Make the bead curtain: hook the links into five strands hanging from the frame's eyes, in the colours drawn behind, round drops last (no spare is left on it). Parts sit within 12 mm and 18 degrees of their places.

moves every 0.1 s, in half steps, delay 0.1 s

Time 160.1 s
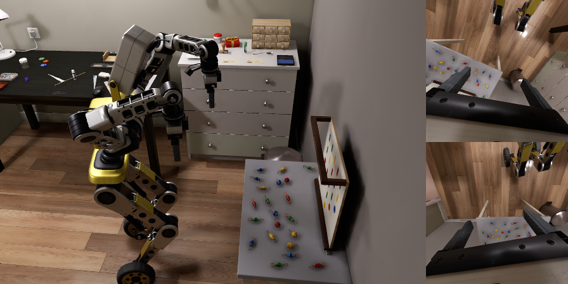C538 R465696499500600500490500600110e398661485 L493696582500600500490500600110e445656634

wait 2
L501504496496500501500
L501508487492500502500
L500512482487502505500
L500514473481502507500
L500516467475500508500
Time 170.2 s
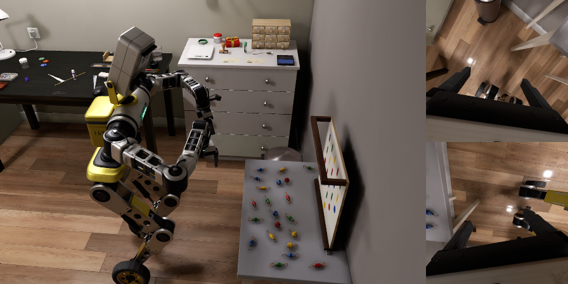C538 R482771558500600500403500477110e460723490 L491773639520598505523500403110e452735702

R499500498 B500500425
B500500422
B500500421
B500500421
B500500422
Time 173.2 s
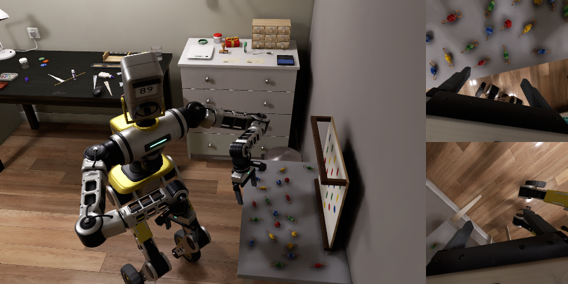C538 R467771469500600500414500551110e404723435 L530773521518598489449500414110e546735593

B514501550
R502500501500498500500 B517501558
R502500501 L499500502 B518501565
L499500502 B519501571
L501500503500498500500 B520501575
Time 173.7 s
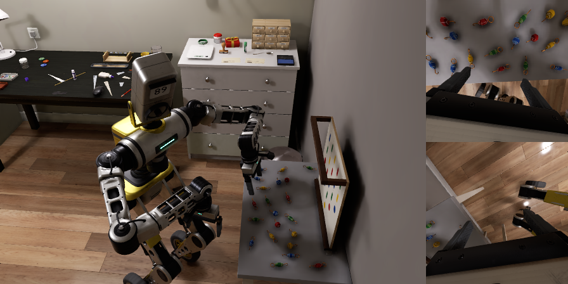C538 R488771474500600500405500532110e433723428 L540773537520598493467500406110e541735611

B521502577
B521502578
B520501576
R500500500 B519501573
B518501567
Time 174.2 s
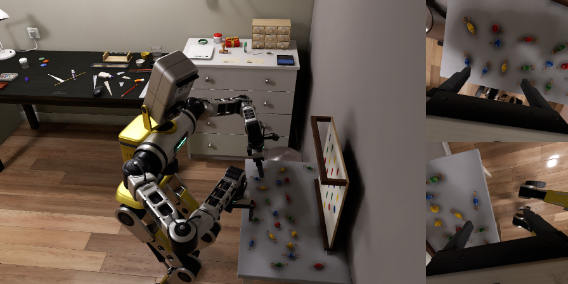C538 R517771488500600500400500504110e478723429 L549773564521598499496500400110e528735635

B516501561
L501500497 B514501553
B512501544
B509500533
B506500522
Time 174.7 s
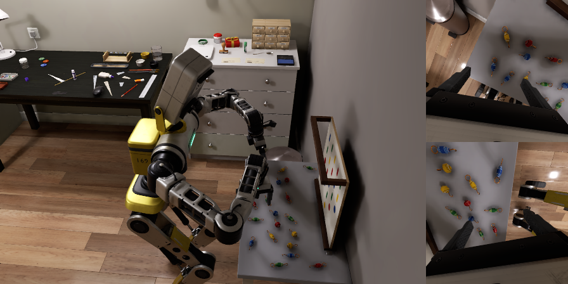C538 R535771504500600500402500482110e510723437 L550773585521598503518500402110e515735649

R499500498 B503500511
R499500498
L501500497
L501500497500502500500
L500500500
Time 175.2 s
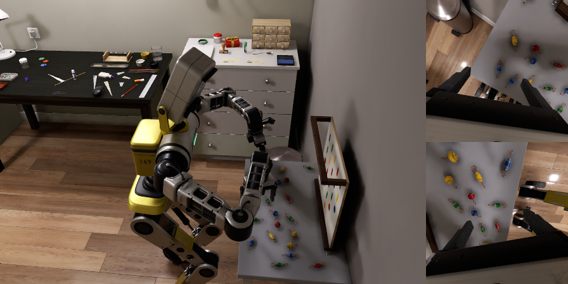C538 R538771508500600500403500477110e516723440 L549773589521598504522500402110e512735652

hold
hold
R495506509500500500460 L497510497500500500460
R490516522500500500460 L496524495500502500460
R489530543500502500460 L496542491500502500460
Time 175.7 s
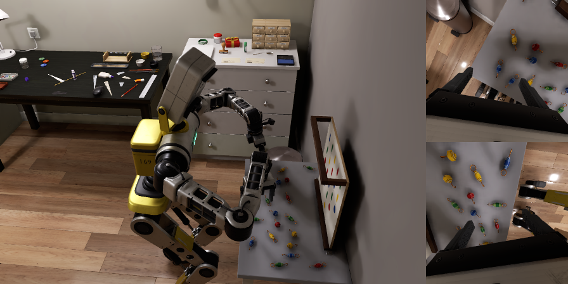C538 R538772509500600500403500478089e516723440 L549775588520598504521500402086e512735652

R490542560500502500460 L499552487500502500460
R494550569500502500465 L503548488500502500468
R499552569500504500500 L507536490
R505542557 L506522495
R509528538 L504508498
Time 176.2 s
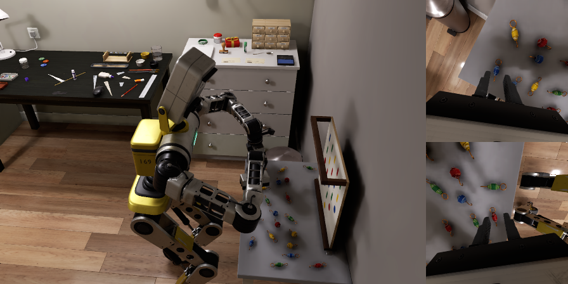C538 R536784525500600499402500480030e522730453 L550786585520598504520500402029e511740650

R507514521 L501502497
R504506509
R502502504
R501502502
hold
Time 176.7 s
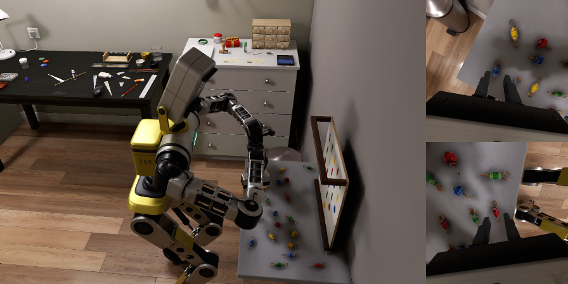C538 R538787530500600500402500480030e524733459 L550787585521598504520500402029e511741649

hold
hold
R500508500 L501510502500502500500
R500520500 L503522503
R503534501500502500500 L504536505500502500500
R503542501 L504542505500502500500
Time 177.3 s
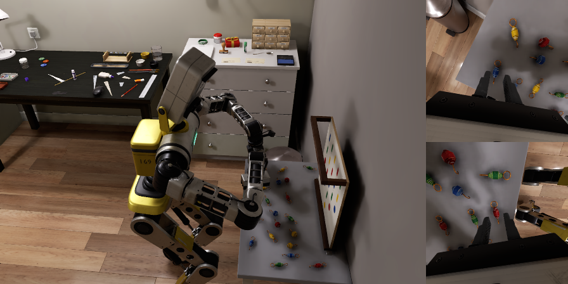C538 R538789530500600500402500480030e524734459 L550789585521598504519500402029e511741650

R501540502 L502538504500502500500
R500532500 L500530500
R503518501502500499500 L499518498
R502508499 L500510500
R500504500
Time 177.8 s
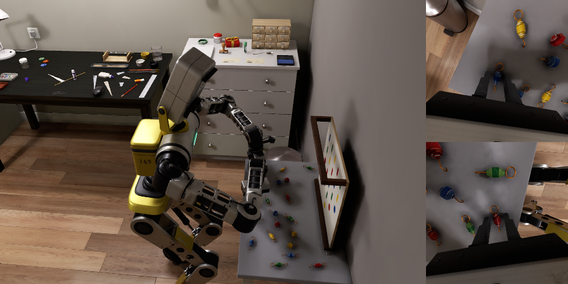C538 R538798530500600500402500481030e523738460 L551798586520598504517500402029e509744649

hold
L500500500
R500500500500500500481 L500500500500500500481
hold
hold
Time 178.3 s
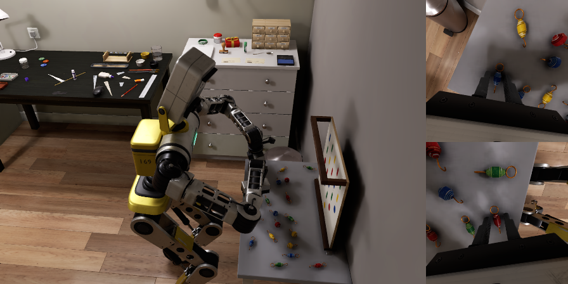C538 R538799530500600500402500481028e523739460 L551798586521598504517500402028e509744650

hold
hold
R500500500500500500495 L500500500500500500495
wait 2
R500488500499504498500 L500488500499496498500
R502472499499508494500 L502474499498492496500
R505456497499514489500 L504458498495486494500
R509448496500518485500 L505450496493480490500
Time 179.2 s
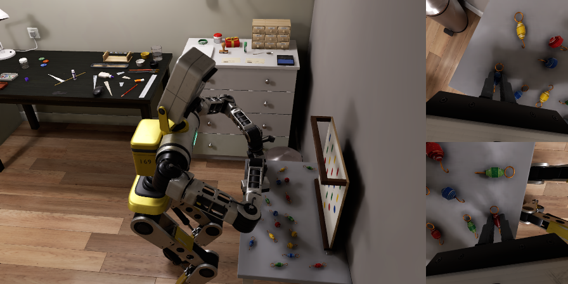C538 R538796530502600500401502484014e523737459 L551796586522598504520499402014e509743650

R514452491500524480500e506472493 L507456492492472488500
R518462487500526476500 L510466489490468487500
R522466485502528475500 L512472488487468486500
R522466485504528476500 L514474487487470486500
R522466485506528475500 L514474487487470486500
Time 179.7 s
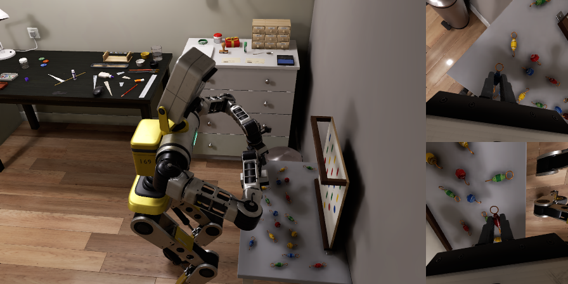C538 R542784527521598498402521506014e524731457 L553785584532595502544487411014e510742650

R524466485506526475500 L514474487487470486500
R525464486506526475500 L514474487485470487500
R525464486506526475500 L514474487483470486500
R525466486509526476500 L514474487483470486500
R526466484511526475500 L515474489483470486500
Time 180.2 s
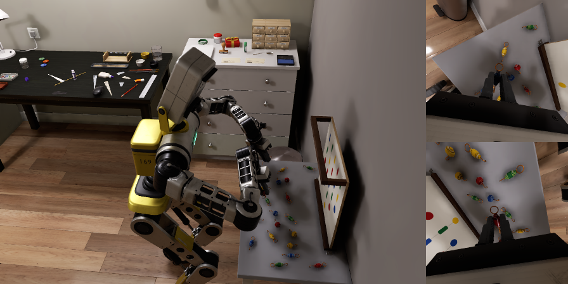C538 R549775524543590496415542532014e523729454 L557778580544590499564469430014e511744648

R526464484512524474500 L516474488483470486500
R526464486512524474500 L516472486481472487500
R525464486514522474500 L516472486481472487500
R525464486514522474500 L516474488481472487500
R526464484515522475500 L516472486479474488500
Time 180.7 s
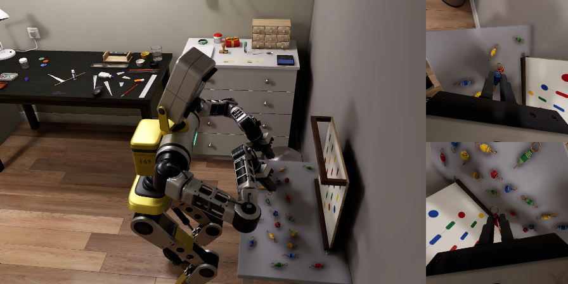C538 R556765520562579494436554555014e522727451 L561770577555583498575450457014e513746644

R528464485517520475500 L516472486479474488500
R526464486519520474500 L516472488477474489500
R525464486519518474500e495494489 L518472487476474487500
R526462486519518474500 L518472487476476487500
R526462486519516474500 L516472486476476487500
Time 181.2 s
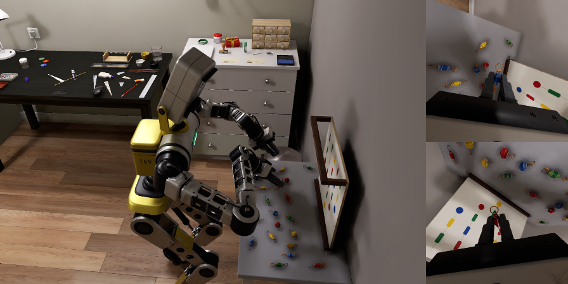C538 R563755515577563492463556574014e521727448 L566763573565576496575435488014e516749640

R526462486520516473500 L516474486474476488500
R526462484520514473500 L517474485474478488500
R526462484523512474500 L518472487474478488500
R526462486523512474500 L516472488473478488500
R526462486523512474500 L516472488473480488500
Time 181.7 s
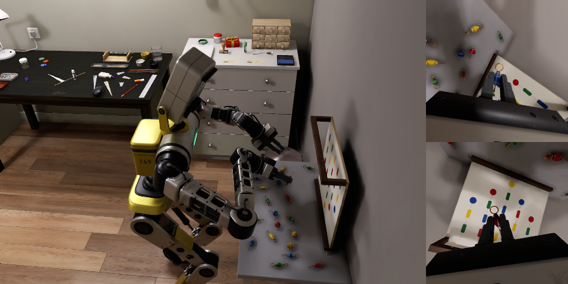C538 R570744511590544491487546588014e518728445 L570755569575566495566428521014e517753635

R526462486523510474500 L518472487473480488500
R528462485524508471500 L517472485471480489500
R528462485524508471500e491502486 L516472488470480487500
R528462485525506473500 L516472488470482487500
R529462487525504473500 L518472487471484489500
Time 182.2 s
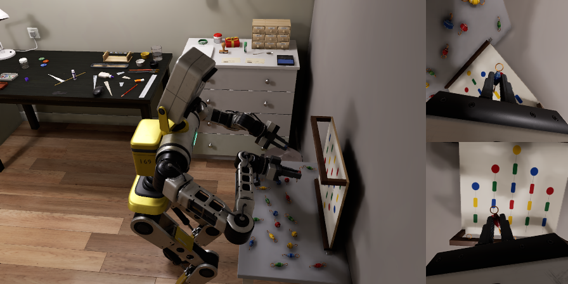C538 R577734507597522489505525597014e516730442 L575747566582556493551431552014e519757629

R526464486524504476500 L520470486469484490500
R523468487520502477500 L517470485468484488500
R517476490516500482500 L518472487468484488500
R513484494510500489500 L518472487468486488500
R507490497506500493500 L518470487468486488500
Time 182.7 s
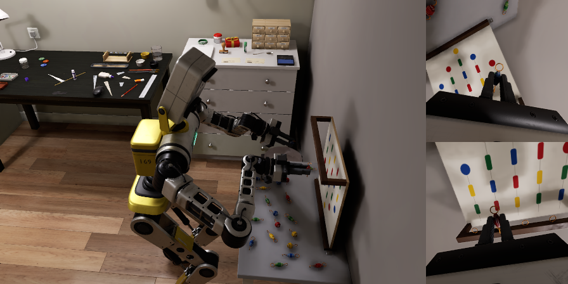C538 R584725504599503489511503599014e514732440 L580740562589545491535446577014e520761622

R504496498503500497500 L518470487468488488500
L520472486466488489500
L520472486466488489500
L520472486467490491500
L520472486467492491500
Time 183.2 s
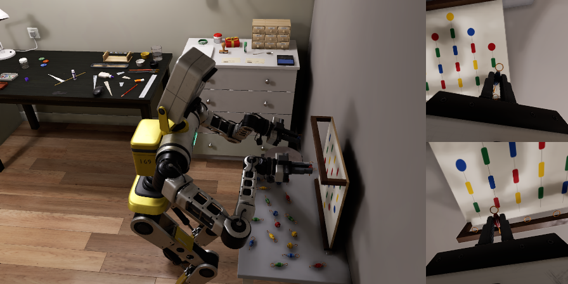C538 R585724503599500489511500599014e513733440 L585732559594533490520470593014e520764614

L518472487469492490500
L517476490472494491500
L512482492477496493500e500502487
L508488494484496494500
L505492496492498497500
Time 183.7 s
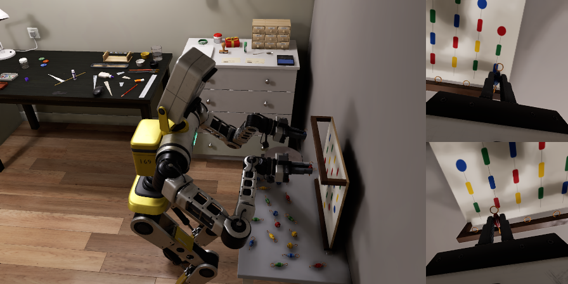C538 R585724503599500489511500599014e513733440 L590725556597523489513496599014e520766607

hold
hold
L500500500500500500500
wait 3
R506500499
R513500499
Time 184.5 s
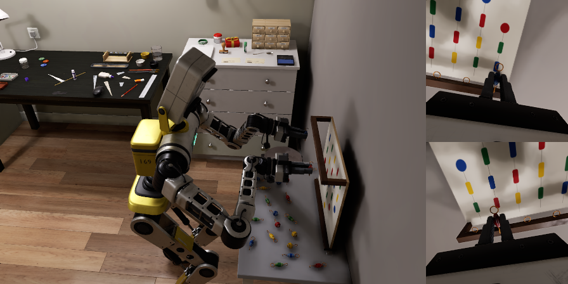C538 R585724503599500489511500599014e513733440 L591724555597521489512500599014e520766606

R519500498
R523500498
R523502498e504494505
R519504498e503494503
R511506499e502500504
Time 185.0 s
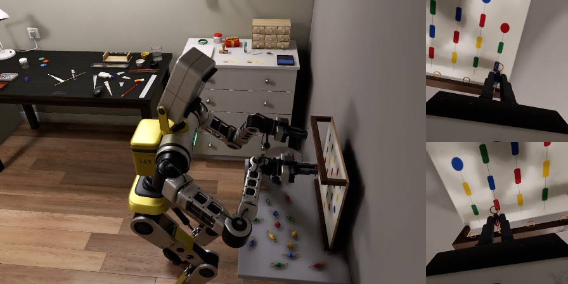C538 R591724503599500489511500599014e514732440 L591724555597521489512500599014e520766606

R504508500e499502498
R500508500
R499506498500500500516
hold
hold
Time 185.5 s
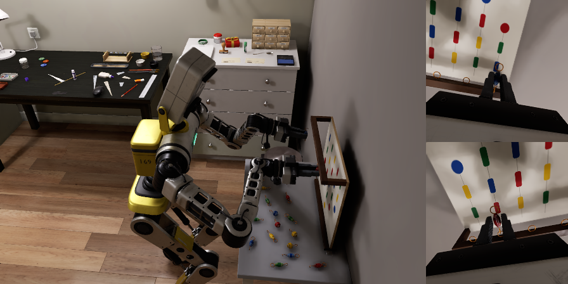C538 R592726502599500489511500599030e514732440 L591724555597521489512499599014e520766606

hold
hold
hold
hold
R487500501503500501500
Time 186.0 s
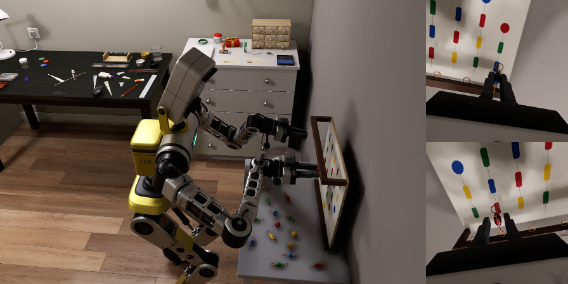C538 R592726502599500489511500599030e514732440 L591724555597521489512499599014e520766606

R475502503504500505500
R467512504508502512500
R463524506511502519500
R468536508516502526500
R478544506520502528500e501508506
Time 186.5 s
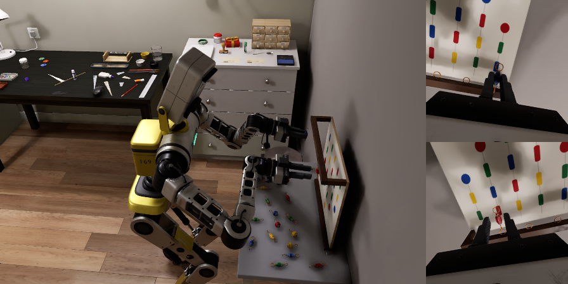C538 R584729504599511489512494599030e513734440 L591724555597521489512499599014e520766606

R483550506519504531500
R483550506519504531500
R483550506519506531500
R485550505519506531500
R485548505519508531500
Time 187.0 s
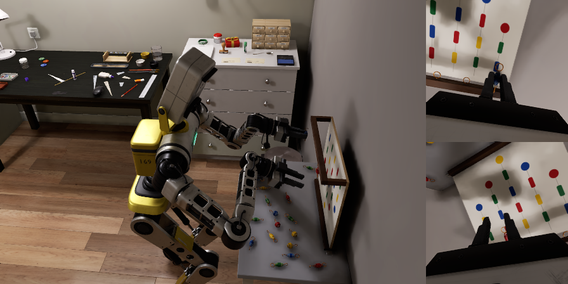C538 R579743505591541490520481596030e514738442 L591724555597521489512499599014e520766606

R486548504519510531500e502510510
R486548504517510532500
R485548505517510532500
R485548505517510532500
R485546507516512530500
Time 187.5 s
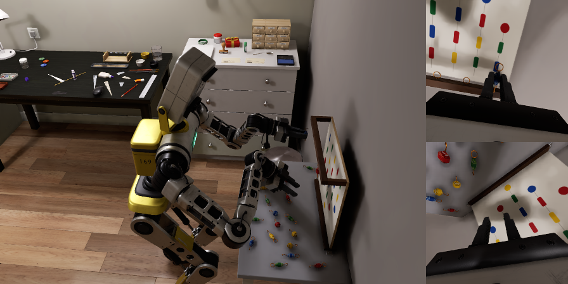C538 R575756506574567492535473590030e514742446 L591724555597521489512499599014e520766606

R485546507514512531500
R486546504514512531500
R486546504512514532500
R485544505512514532500
R485544507511514533500e505510515
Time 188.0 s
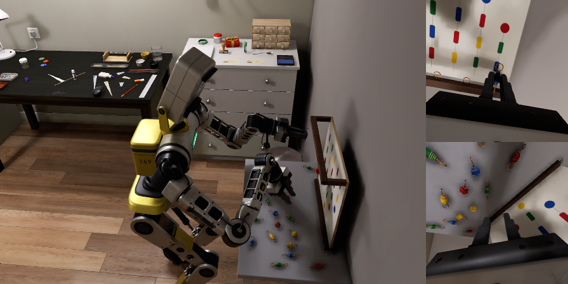C538 R571769508550587494554475580030e514747450 L591724555597521489512499599014e520766606

R486544504510514531500
R489544505510516531500
R489544505509516533500
R489544505506516532500e508500518
R493540503505516531500e510490513
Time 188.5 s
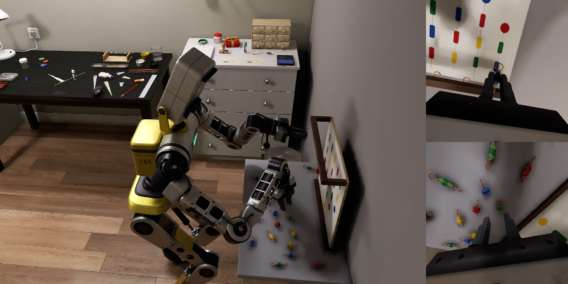C538 R568781509520598498571487570030e515750456 L591724555597521489512499599014e520766606

R503536501506514528500e513490518
R513530500505512524500
R526518499502508514500
R534504497
R525500497
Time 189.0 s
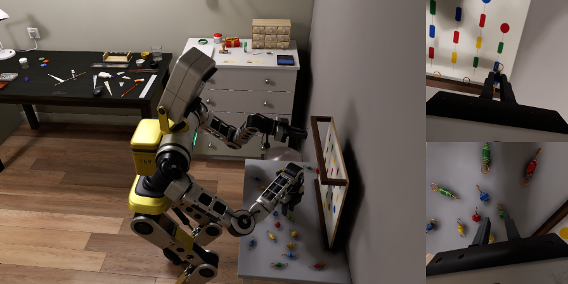C538 R571788510499600500579500561030e519748461 L591724555597521489512499599014e520766606

R513500499
R504500500
hold
R502500499
hold
hold
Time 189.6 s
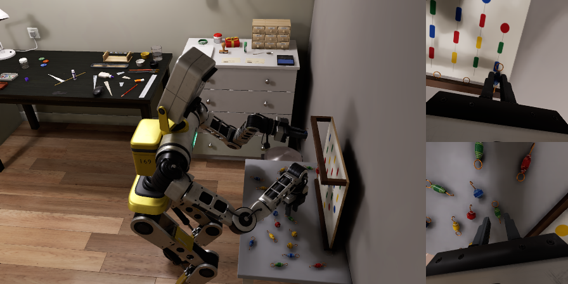C538 R574788509500600500579500561030e520747463 L591724555597521489512499599014e520766606

hold
R500504500 L506500499
R500512500 L513500499
R500524500500498500500 L519500498
R500532500 L523500498497500499500
R502534499500498500500 L522500496
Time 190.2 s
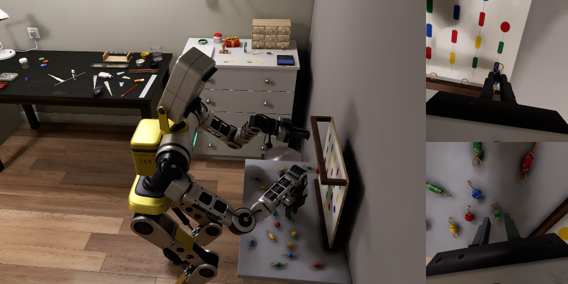C538 R574792509500600500578500562030e519748463 L594724555597521489511500599014e521766606

R502532499500498500500 L521504497
R500524500 L512508497
R500516500500498500500 L504510498
R500508500 L500508500
R500504500
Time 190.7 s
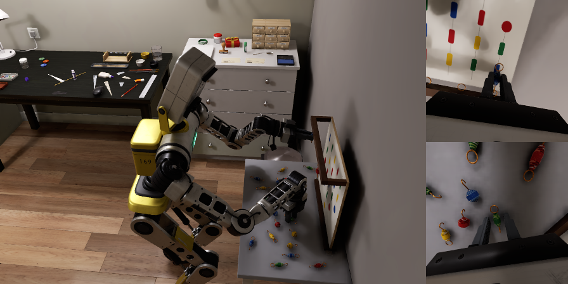C538 R574799509500600500577500563030e518750464 L597726554597521489512501599014e521766605

R500502500 L500502500
R500500500500500500481 L500500500500498500516
R500500500 L500500500
hold
R500500500500500500495
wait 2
R502488499500498496500 L487500501503502501500
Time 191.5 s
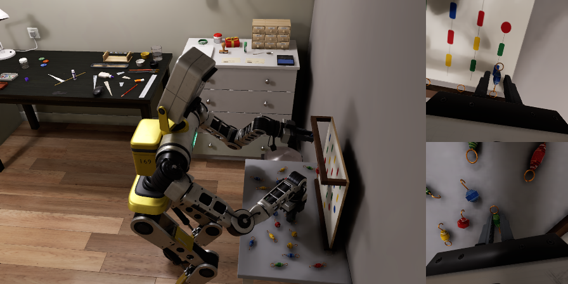C538 R574799509500600500577500563014e518751464 L597726554597521489511501599030e520766605

R502472499498496492500 L475502503504502505500
R503454497497494484500 L462512500510502511500
R504444494496490478500 L456524496516504515500
R503444488494486472500 L458534491522506519500
R502448486493484470500 L464544488524508524500
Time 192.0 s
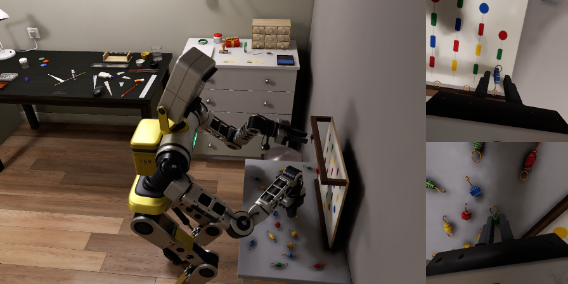C538 R575790508512599499574492567014e518749460 L590729554595528489513494599030e520766606

R501450484492484468500e488484455 L469546486525510526500
R502450481492484468500 L469546486525510526500
R503452483491484467500 L469546486525510526500
R505450482489484467500 L471548485523512525500
R505450482488486468500 L472546487523514525500
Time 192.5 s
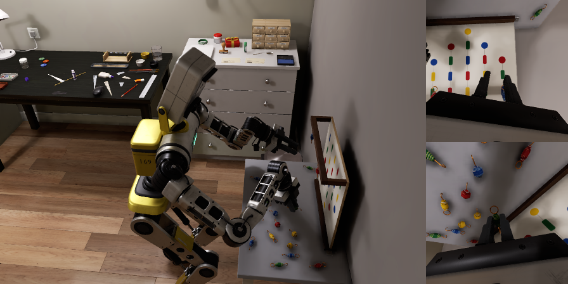C538 R576776504541591496558478578014e514745449 L581741551585551490525476594030e522765604

R508450483488486468500 L472546487523514525500e508492494
R508450483488486468500 L473546484521516526500
R507448481488488468500 L474546486519516527500
R507448481485488467500 L471546485519518527500
R507448481483488468500 L473544484519518527500e516480506
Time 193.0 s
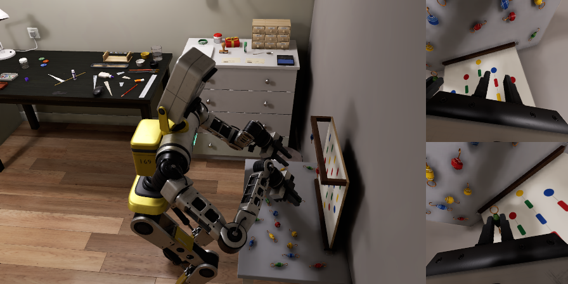C538 R577762499567574493539473588014e510742440 L573754547569571492545466583030e523764602

R508446483483490468500 L473544484519518527500e524468520
R508446483483492468500 L474544488516520526500e522470519
R507448481483492468500 L472544487514520526500e513482509
R509446481483492468500 L474544486514520526500e509488500
R509446482481492469500 L473544484513522527500e511488499
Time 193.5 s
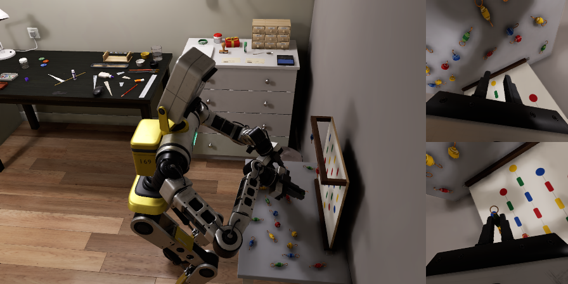C538 R579748494587549490523478595014e506738434 L566766543549587494567467567030e527759604

R509446482480494467500 L475542483512524525500e512486501
R509444481480496467500 L475542485510524526500e512482501
R509446482481496469500 L475542485510522526500e512482501
R510450484482496471500 L476542487508522527500e513482499
R510454484483498473500 L478540486507524525500e512482497
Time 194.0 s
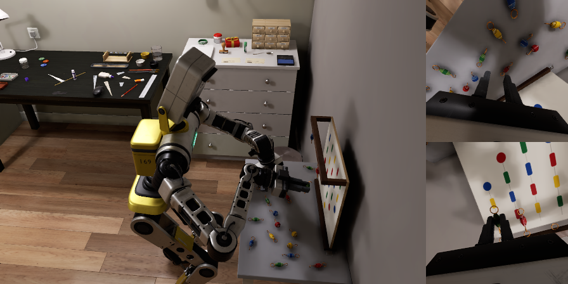C538 R581732489598519489513490599014e502734429 L559778538525597497586480547030e530754604

R508464488486500480500 L481538487505522524500e511482495
R505476491491500486500 L483534486504520522500e512482492
R502486495496500491500 L489524490503516516500e510486493
R501494497 L492516493501510511500e507488497
R502498499499500498500 L496510495501506506500e506488499
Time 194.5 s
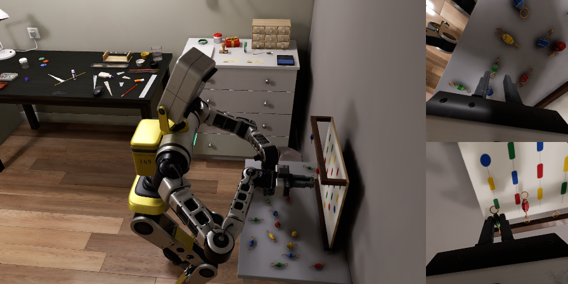C538 R583724486599500489511499599014e500733427 L554787535503600500596497529030e533750603

Le505488502
L500500500501500502500
L500500500e506488504
Le507484506
hold
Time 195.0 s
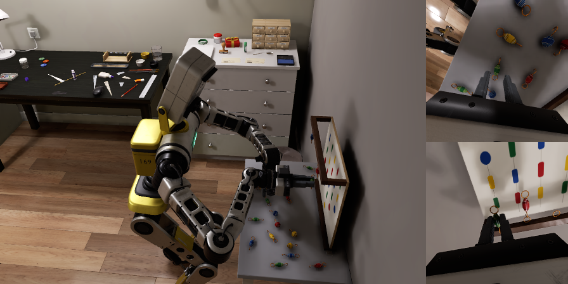C538 R583724486599500489511500599014e500733427 L553788534500600500596500526030e535747603

hold
hold
R506500499 L500506500
R513500499 L500512500500502500500
R519500498 L500522500
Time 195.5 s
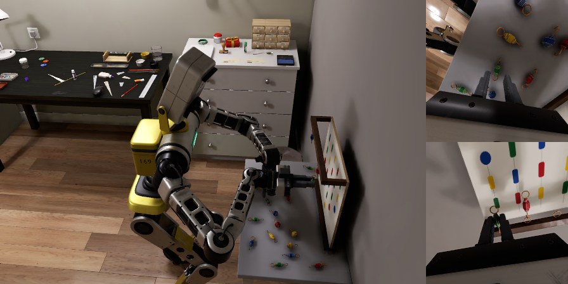C538 R584724486599500489511500599014e500733427 L553789534500600500597500526030e535746603

R523500498 L501530502
R523500498 L499534503
R519502498 L498532501498502501500
R511508499498500501500 L499524498
R503510501 L500516500
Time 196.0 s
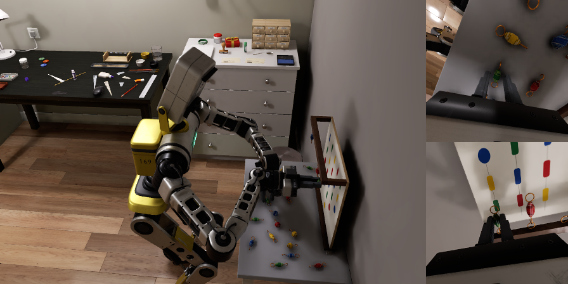C538 R590724485599500489511500599014e502733428 L553797535500600499597501525030e533749604

R500508500 L500510500
R500504500
hold
R500502500500500500516 L500500500500500500481
hold
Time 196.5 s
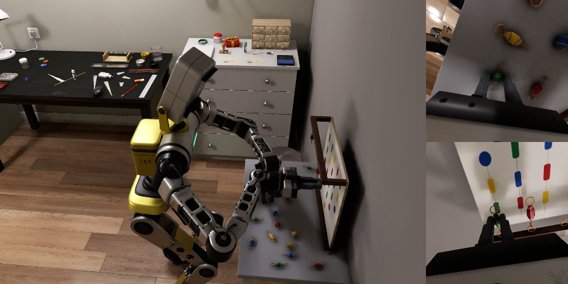C538 R590726486599500489511500599015e502734428 L553799535500600499597501525030e533750604

hold
L500500500500500500496
hold
L500500500502500499496
L500500500502500499505
L500500500500500500500
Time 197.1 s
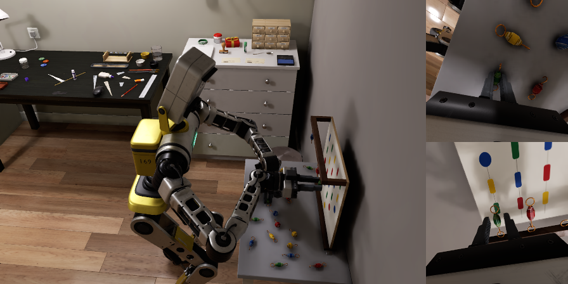C538 R590726486599500489511500599030e502734428 L553799535500600500597500524014e533750604

hold
hold
hold
R487500501499500503500e497492495 L500488500499504498500
R475502503495500504500e494490492 L502472499499508494500e511482504
R466508503491500509500e490492487 L504456500499514489500
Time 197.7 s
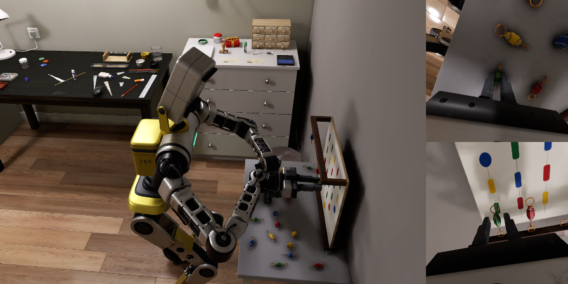C538 R589726486599501489511501599030e501733428 L553798535500600500597500523014e533750604

R464516503484498514500e490488489 L506448499500520485500
R470522503478498519500 L510452502500524480500
R476530500473498523500 L514462502502526477500
R482532499472496526500 L517468503503528474500
R482532499472494526500 L516466501504530476500
